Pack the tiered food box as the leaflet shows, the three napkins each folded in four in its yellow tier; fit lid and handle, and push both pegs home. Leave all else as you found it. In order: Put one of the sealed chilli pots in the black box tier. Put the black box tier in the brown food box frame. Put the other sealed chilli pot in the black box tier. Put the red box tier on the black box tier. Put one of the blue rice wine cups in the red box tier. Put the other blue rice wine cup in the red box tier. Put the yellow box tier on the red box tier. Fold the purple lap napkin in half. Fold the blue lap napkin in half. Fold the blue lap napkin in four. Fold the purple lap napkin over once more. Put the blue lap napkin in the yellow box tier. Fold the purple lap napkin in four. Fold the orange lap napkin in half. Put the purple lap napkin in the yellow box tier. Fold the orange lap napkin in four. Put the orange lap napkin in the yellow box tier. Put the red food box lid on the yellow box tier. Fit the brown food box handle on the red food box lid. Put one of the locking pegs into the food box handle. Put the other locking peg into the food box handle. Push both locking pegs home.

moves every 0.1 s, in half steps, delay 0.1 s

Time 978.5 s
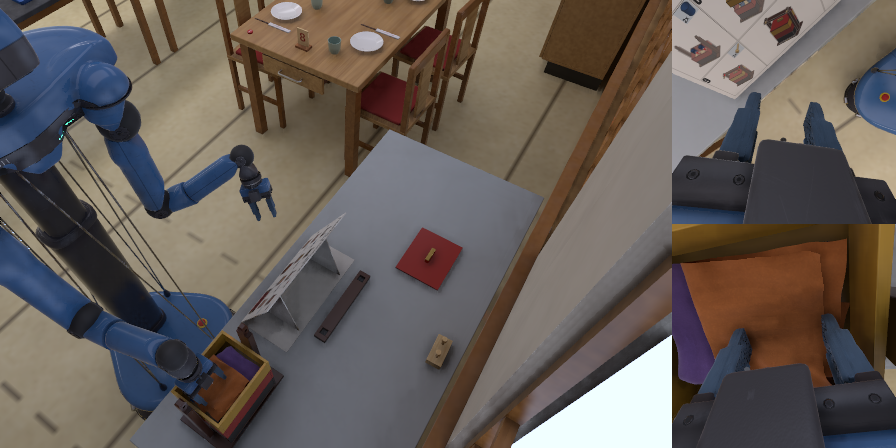C555 R417840345523597494447507415072e333803380 L444832487526590465404524489045e358811485

R493500504
R493500504
R493500504
R493500504
R495500503
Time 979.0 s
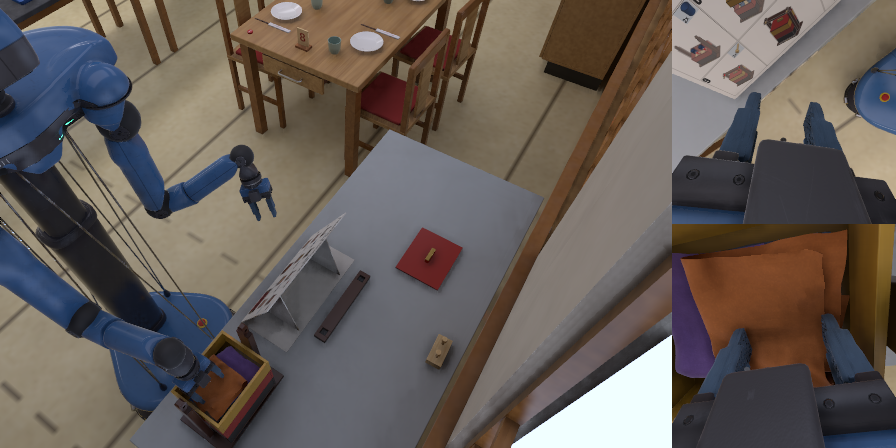C555 R415840346523597494447507415072e331804381 L444832487526590465404524489045e358811485

R497500502
hold
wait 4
R496500500
R494500502
R493500504
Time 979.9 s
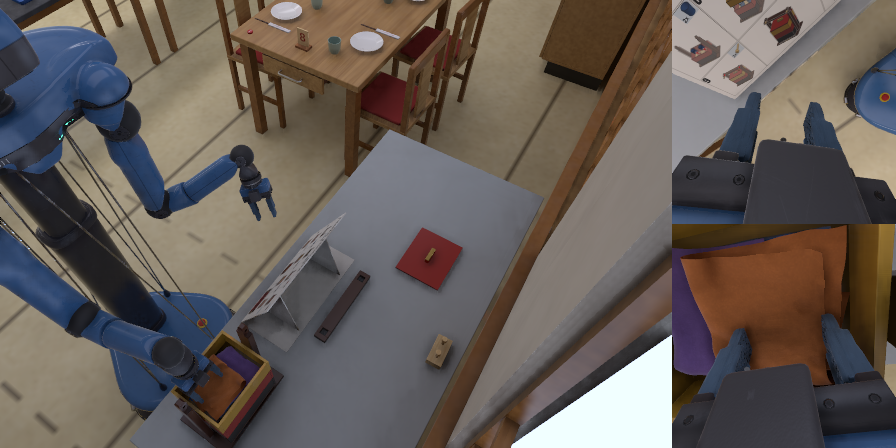C555 R414840347523597494447507415072e330804381 L444832487526590465404524489045e358811485

R493500504501500502500
R492500505
R492500505
R492500505501500502500
R493500504
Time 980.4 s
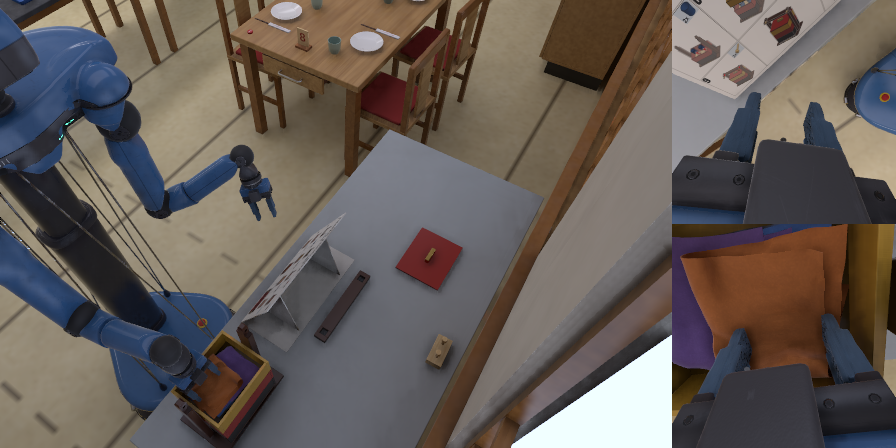C555 R412840348522597495447507416072e329805382 L444832487526590465404524489045e358811485

R493500504503502501500
R492498505
R493496504501500502500
R495492503
R498488501
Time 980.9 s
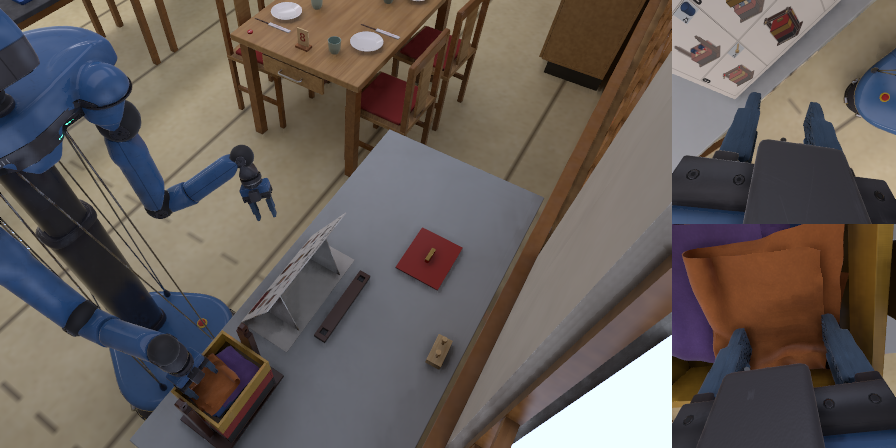C555 R410840349521598496446508416072e328805382 L444832487526590465404524489045e358811485

R500488500
R500488500497500499500
R500488500
R500488500
R500488500499500498500
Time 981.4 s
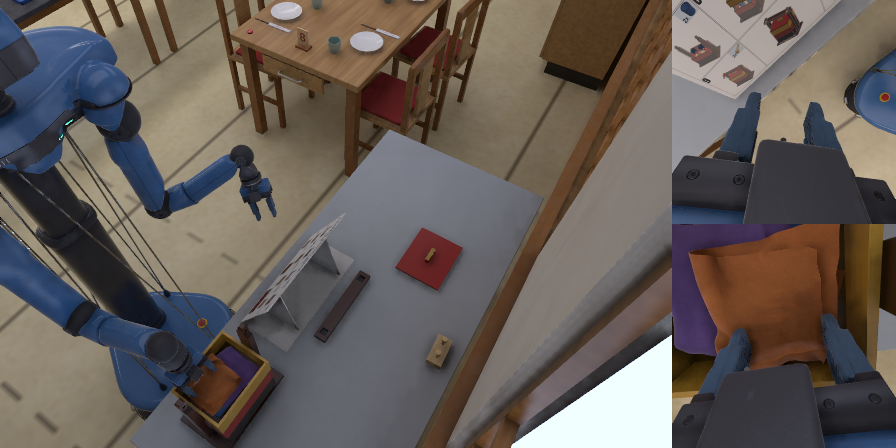C555 R410837349521598495446507416072e328805382 L444832487526590465404524489045e358811485

R500488500
R501490502
R501488502499500498500
R501488502
R501490502499500498500
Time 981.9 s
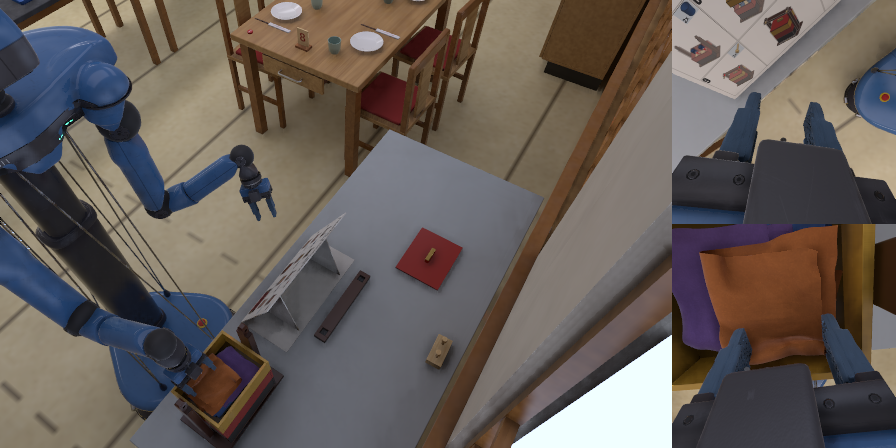C555 R410834349522597494447507416072e329805382 L444832487526590465404524489045e358811485

R501488502
R501488502499500498500
R503488501
R501488502497500499500
R501488502496500498500
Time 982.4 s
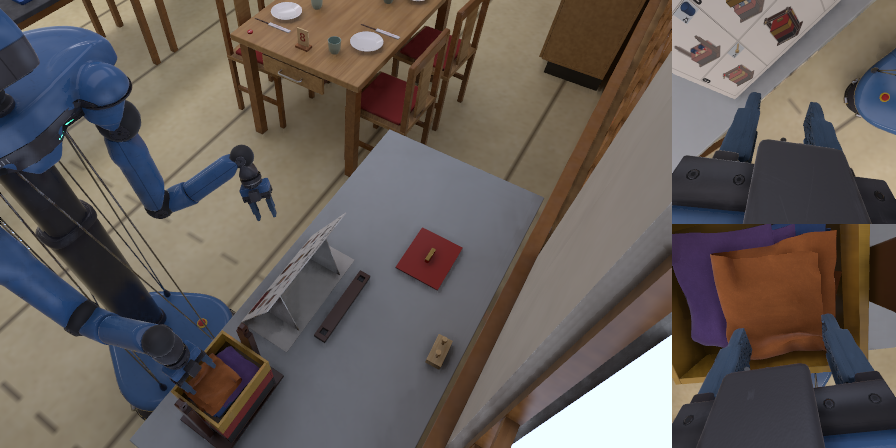C555 R411830350523597493447507416072e329805383 L444832487526590465404524489045e358811485

R501490502
R500488500499500498500
R500488500
R500488500499502498500
R503488501
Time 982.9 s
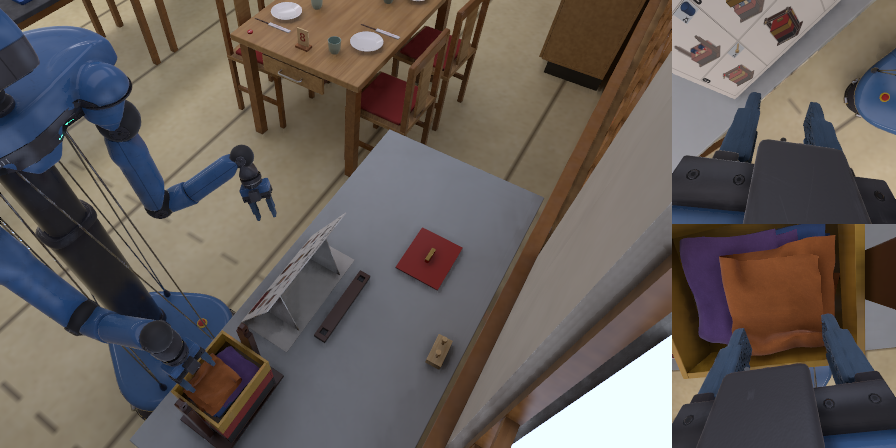C555 R411827350525596491447506416072e330805383 L444832487526590465404524489045e358811485

R503488501499500498500
R501488502498500497500
R499490503
R501490502497500499500
R503488501
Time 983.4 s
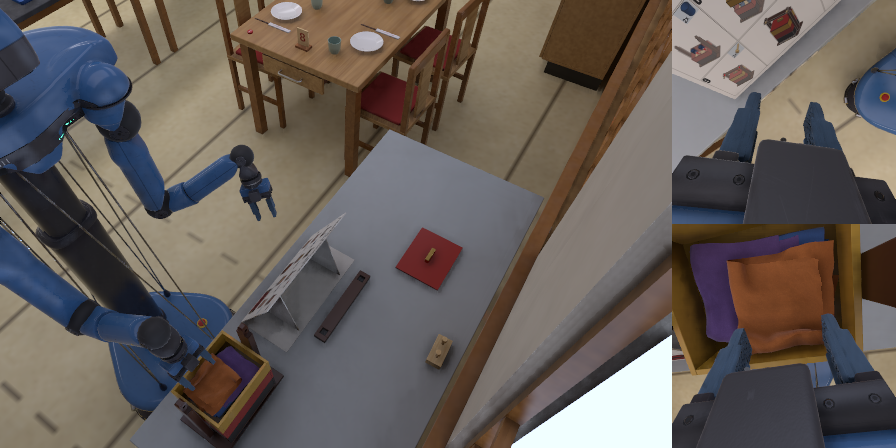C555 R411824350527596490446506416072e330805383 L444832487526590465404524489045e358811485

R501488502499500498500
hold
hold
hold
R501500497498500501493
R503500493497500502500
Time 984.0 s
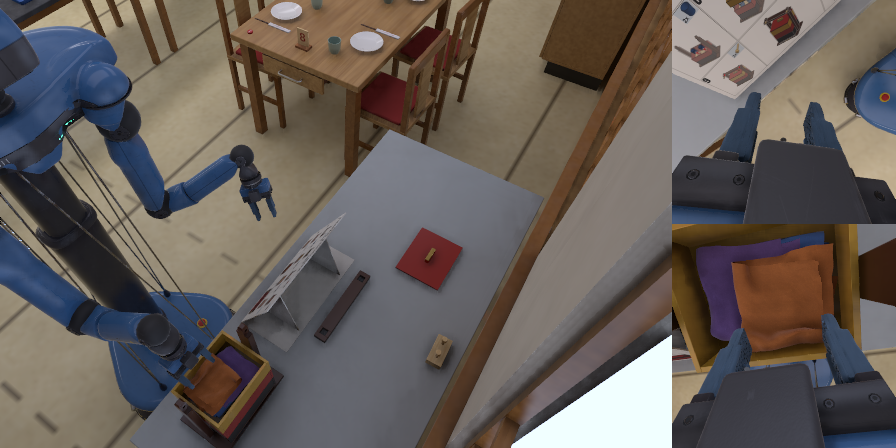C555 R412822350527595488446505416072e330805383 L444832487526590465404524489045e358811485

R506500491496500505481
R508502490496502505500
R508502490495502503500
R506502491495502503500
R506500491495502503484
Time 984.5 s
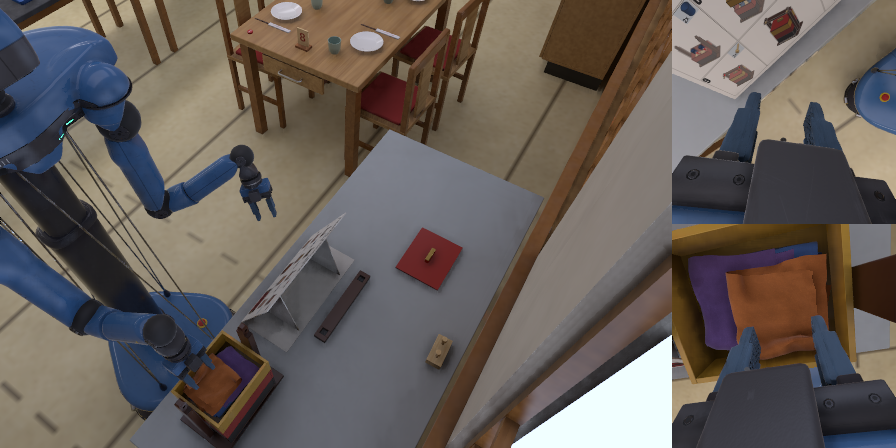C555 R413823348524596484445500416053e333803382 L444832487526590465404524489045e358811485

R505500490496502505500
R505500490496502505500
R506502491495502503500
R506502491493502504500
R506500491496500505500
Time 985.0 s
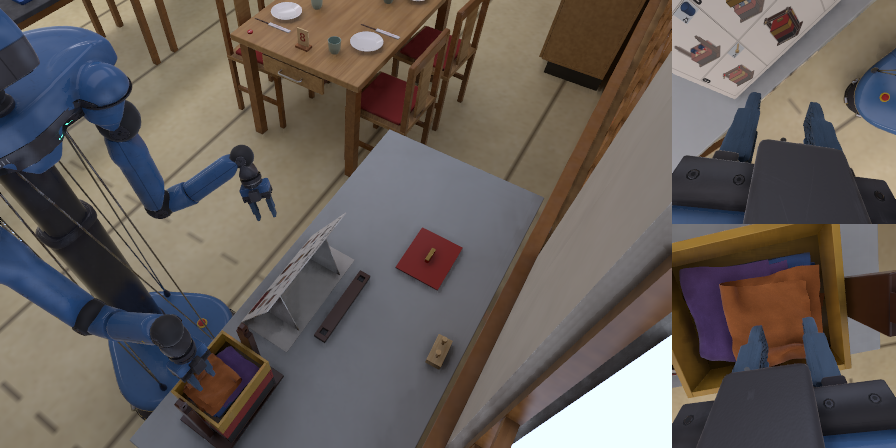C555 R415823345519596479444494418037e336802382 L444832487526590465404524489045e358811485

R505500490496500505485
R505502490495502503500
R506502491495502503500
R506500491496502505500
R506500491496502505500
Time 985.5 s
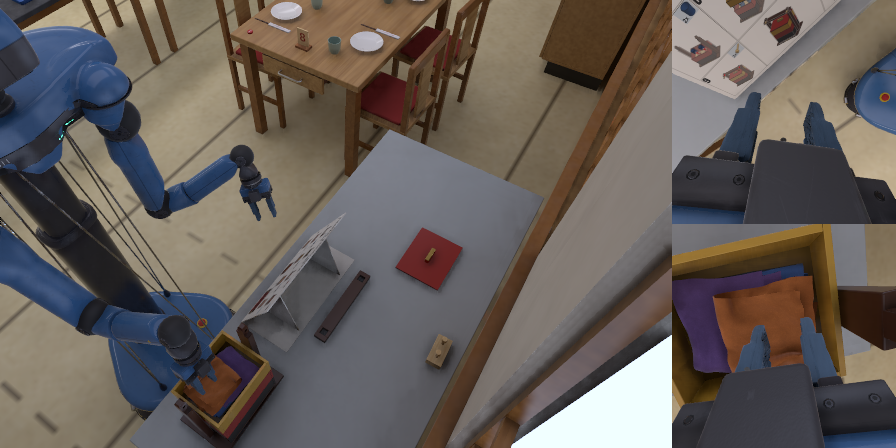C555 R417824342514596475443487419022e340800381 L444832487526590465404524489045e358811485

R506502491495502503486
R505502492495502503500
R503500491494502506500
R505500490
R506502491495500503500
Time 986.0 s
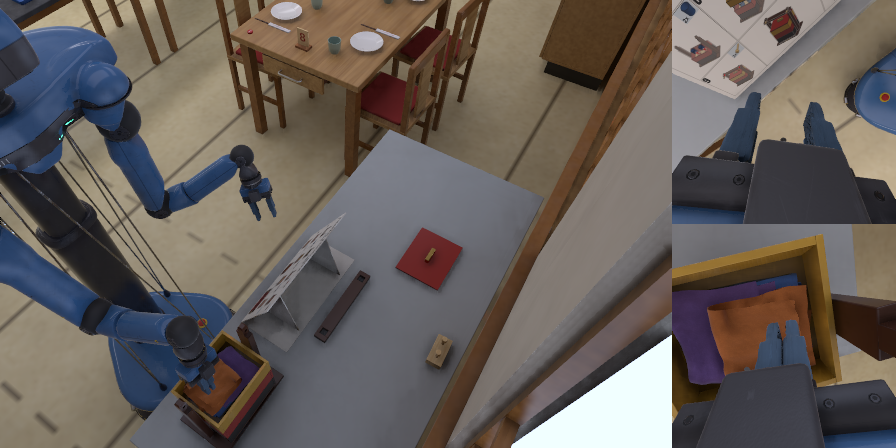C555 R419824340510595471442481420006e343798381 L444832487526590465404524489045e358811485

R505502490493502504500
R506502491
R505504492497500502504
R503504491498500504504
R505504492499502503504
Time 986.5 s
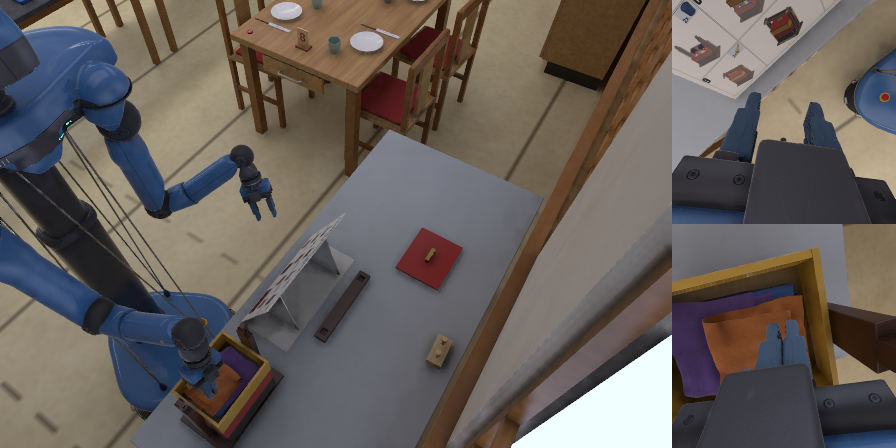C555 R420825337506594467443476422006e345797380 L444832487526590465404524489045e358811485

R505506492498502501504
R505508492498500501503
R505506492498500501496
R502506492498500501500
R502506492498500501500
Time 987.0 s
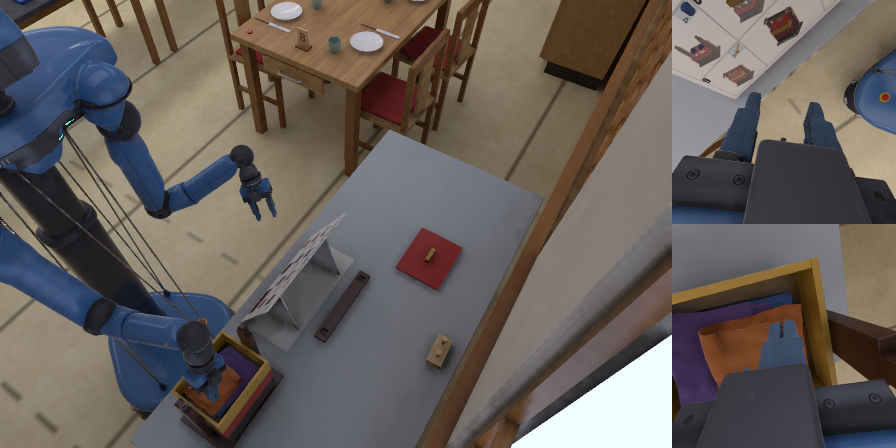C555 R421827335505594466442474422002e346796380 L444832487526590465404524489045e358811485

R505506492499500503500
R505506492499500503495
R505506492498502501500
R503506493498502501500
R503506493498500501500
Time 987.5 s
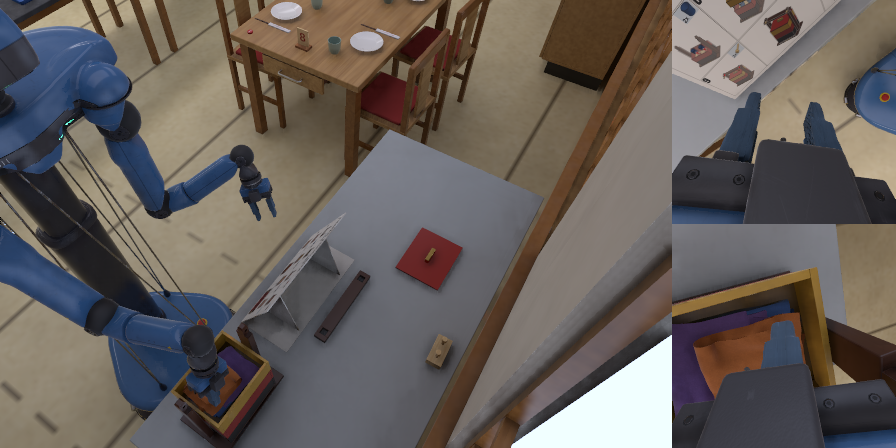C555 R422829333502593464442472423000e348795379 L444832487526590465404524489045e358811485

R503506493
R503506493499500503500
R505506492
R505506492498500501500
R505506492498500501500
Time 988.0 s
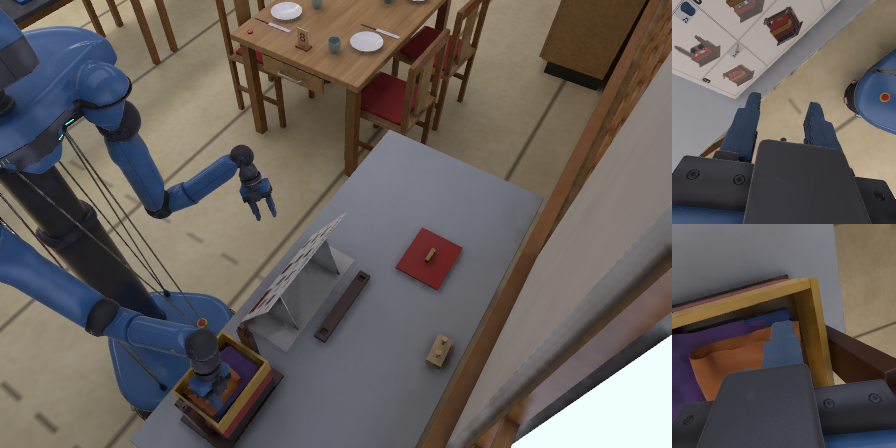C555 R423831331501593464443471423000e349794378 L444832487526590465404524489045e358811485

R503506493498500501500
R502506492498502501500
R502506492498502501500
R503508493498500501500
R502510496
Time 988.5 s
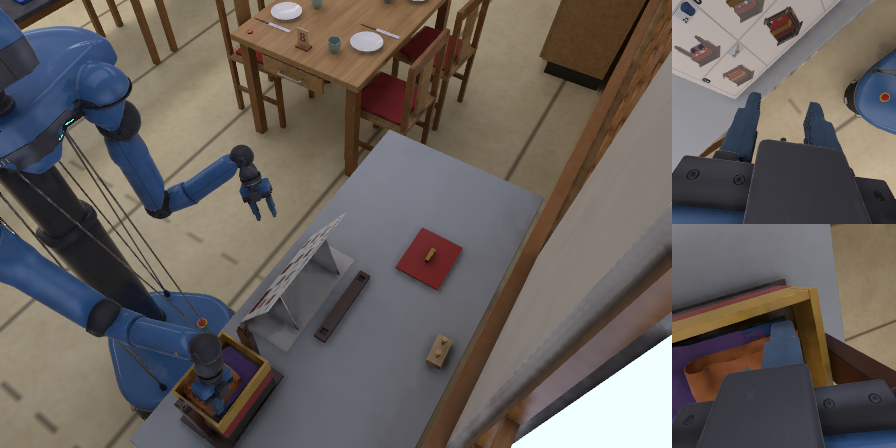C555 R424833329499593462442469424000e350793377 L444832487526590465404524489045e358811485

R501510497
R502510499
R500510500
R500510500
R500512500
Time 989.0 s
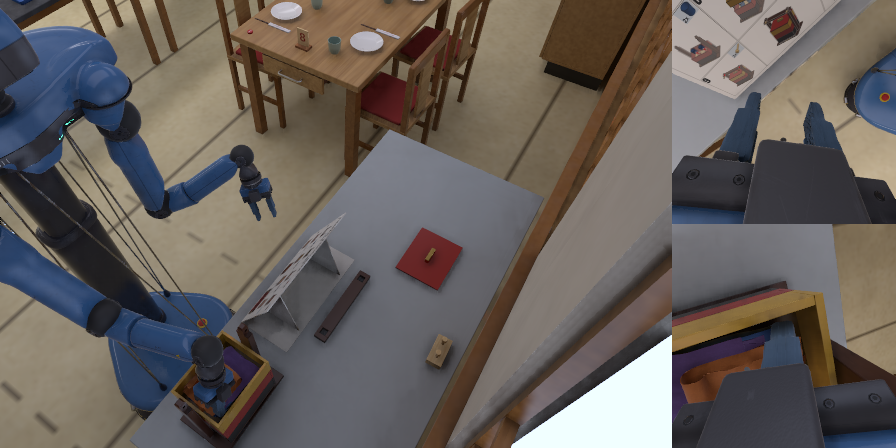C555 R424836328499593462443469424000e350793377 L444832487526590465404524489045e358811485

R500510500
R500510500
R498510501
R497510499
R496510500
